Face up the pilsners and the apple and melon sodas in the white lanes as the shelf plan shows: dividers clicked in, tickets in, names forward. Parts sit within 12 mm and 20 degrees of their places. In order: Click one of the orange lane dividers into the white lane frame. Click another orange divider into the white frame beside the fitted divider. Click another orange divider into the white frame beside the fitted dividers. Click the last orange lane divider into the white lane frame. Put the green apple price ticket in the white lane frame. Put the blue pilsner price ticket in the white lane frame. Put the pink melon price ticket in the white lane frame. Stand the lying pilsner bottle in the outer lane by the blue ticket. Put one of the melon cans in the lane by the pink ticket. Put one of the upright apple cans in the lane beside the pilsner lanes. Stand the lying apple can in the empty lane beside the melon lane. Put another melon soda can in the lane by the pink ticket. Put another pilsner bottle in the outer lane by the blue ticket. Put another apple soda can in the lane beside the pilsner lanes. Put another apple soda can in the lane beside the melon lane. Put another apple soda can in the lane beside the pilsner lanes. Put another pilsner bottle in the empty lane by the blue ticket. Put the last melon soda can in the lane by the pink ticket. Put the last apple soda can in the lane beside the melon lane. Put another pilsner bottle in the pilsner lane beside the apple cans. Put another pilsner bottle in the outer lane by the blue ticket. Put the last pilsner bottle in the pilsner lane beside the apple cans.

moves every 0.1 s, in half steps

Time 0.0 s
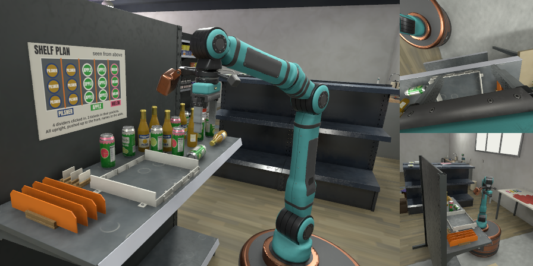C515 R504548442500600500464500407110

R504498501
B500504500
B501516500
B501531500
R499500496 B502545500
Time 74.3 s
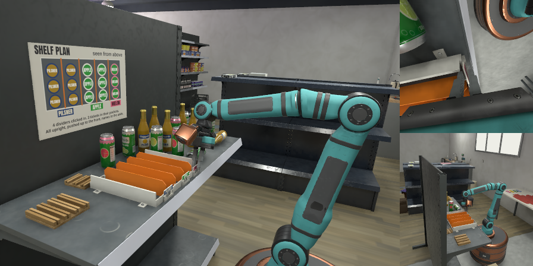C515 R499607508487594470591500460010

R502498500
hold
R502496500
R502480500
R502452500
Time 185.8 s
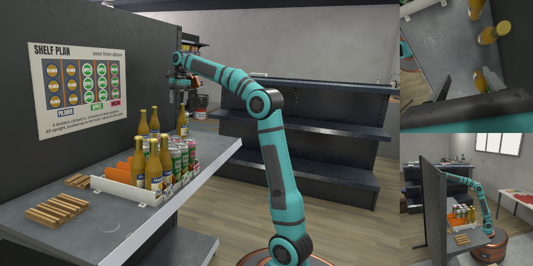C515 R471558611494599490415500553073

R514476652497582504503
R514484652497582504500
R516498650499582504500
R516528642499576504500
R513554627499568504500
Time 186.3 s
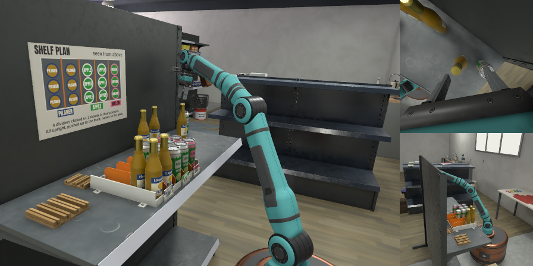C515 R474556646486599494464500593076

R510574600499554504500
R508580571500540502500
R507554538502522502500
R503524513
hold
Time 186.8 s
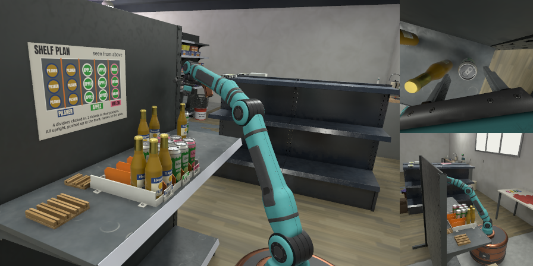C515 R475571662482598498493500600076

hold
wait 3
R501496496
R499494494
hold
hold
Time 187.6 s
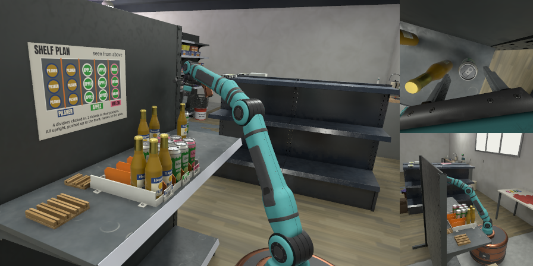C515 R475570661482598499492500600076

hold
R504514499500512500500
R506530501500524500500
R508548502500534500500
R508556502500534500500
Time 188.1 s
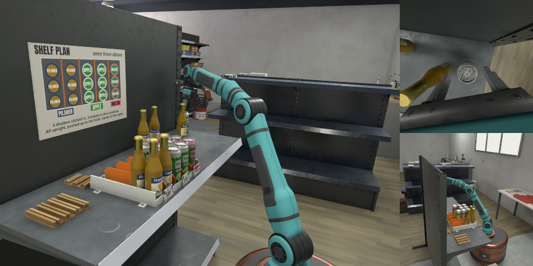C515 R476577662482598501507500600076

R506556499500524498500
R504550499500512498494
R502530498
hold
R501498496
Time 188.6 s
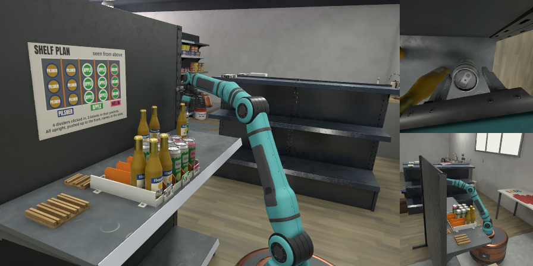C515 R476585662483599502515500599070

R501496496500498500478
hold
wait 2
R500496498500500500490
hold
R501492496
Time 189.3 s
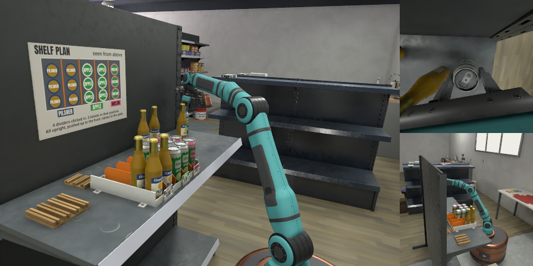C515 R476585662484599502515501599057

R503472495
R506444491
R515406478
R524382464502498502500
R531366449502496502500
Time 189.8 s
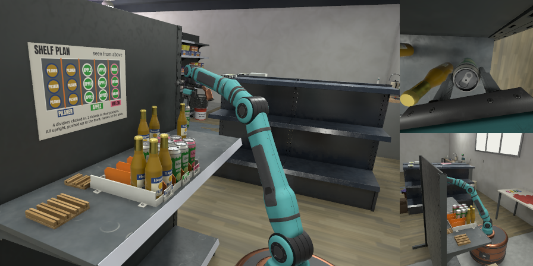C515 R478572659483599502514501599057

R534362442502494500500
R534366435500494500500
R534376425500494500500
R538394406500492502500
R540416384500490500500
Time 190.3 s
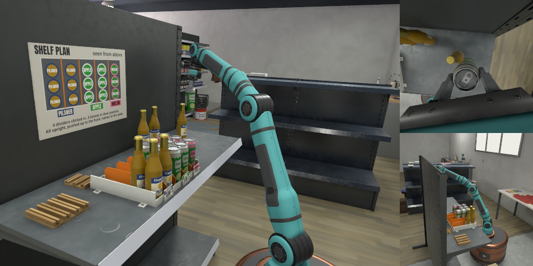C515 R486544644483599501510500600057

R533452366500488500500
R523482356500486500500
R510506351500486500500
R498514351500486500500
R483516352500486500500
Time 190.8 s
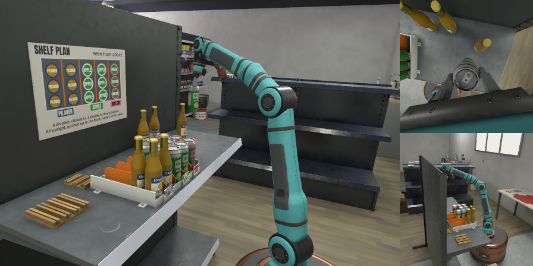C515 R490540612483598500499500600057

R473512354500486500500
R460506355500486500500
R453502358500486500500
R447502359498486500500
R443500360498486500500
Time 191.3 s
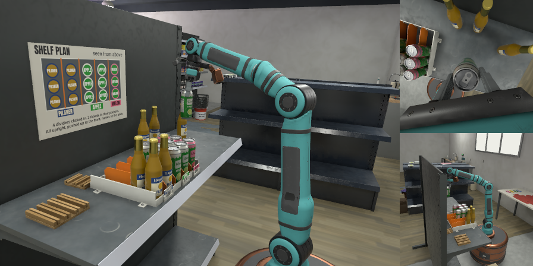C515 R482543580483599498489500599057

R437498361498486500500
R434498362500486502500
R434498364500486502500
R436498362500486502500
R438500363498486500500
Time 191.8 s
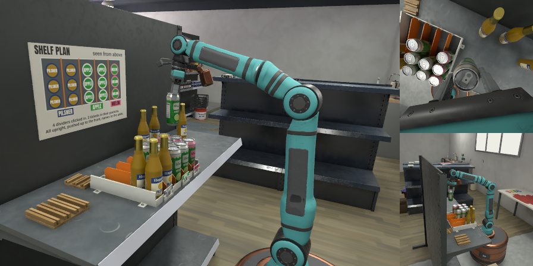C515 R467544548483599497478499598057

R440500361498486500500
R447498361498486500500
R455496362500486502500
R466496377500486502500
R476496399500488502500
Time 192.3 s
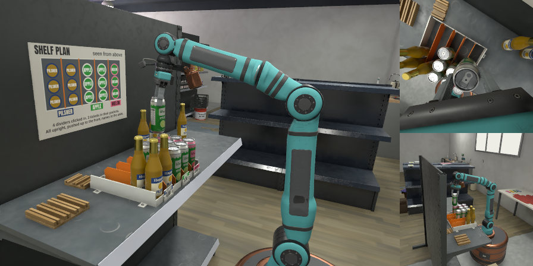C515 R456545518484599495468499595057

R486496438
hold
hold
hold
hold
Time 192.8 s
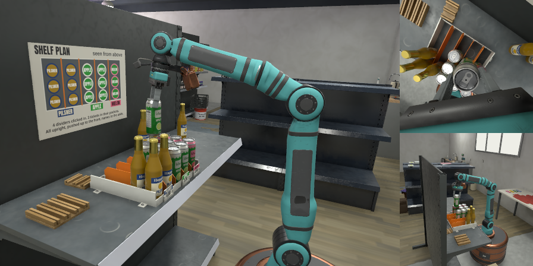C515 R454545510484599494465500594057

hold
hold
hold
R504496503
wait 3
R502516498
